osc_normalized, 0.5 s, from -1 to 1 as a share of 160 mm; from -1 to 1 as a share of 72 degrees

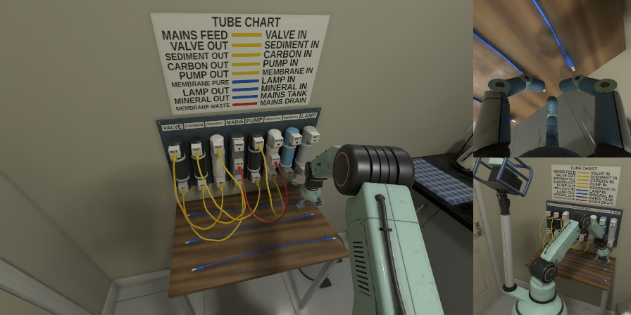R 574 -219 857, 15 -14 -98, 44 -88 20, 26, tips 0 -21 132, 18 11 132, -18 10 132. Base. Head -8 36. Camera 59 198 1547, 80 -11 -59, -14 -99 0

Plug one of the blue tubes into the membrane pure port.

[0.135, 0.055, -0.131, 0.007, -0.002, -0.007, 0.63, 0.000, 0.000, 0.000, 0.000, 0.000, 0.000, 0.000, 0.000, 0.000, 0.000, 0.000, 0.000, 0.000, 0.000]
